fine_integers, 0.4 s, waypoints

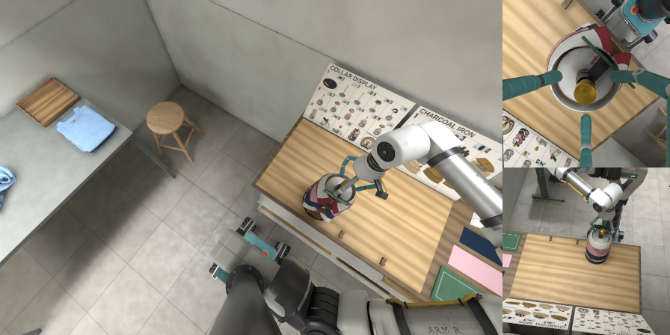R 426 -118 321, 0 0 -100, -24 97 0, 70, tips 0 -41 200, 35 21 199, -36 20 200. Base. Camera 62 25 1038, 29 21 -93, 58 -82 0
42576,-11802,32115,3792,-31168,34,6970,0,-4140,19979,3540,2087,19928,-3589,2035,19956,0,0,0

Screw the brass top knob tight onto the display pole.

42820,-12910,35191,3793,-31167,35,6968,0,-4163,19981,3549,2096,19958,-3549,1987,19957,0,3,0
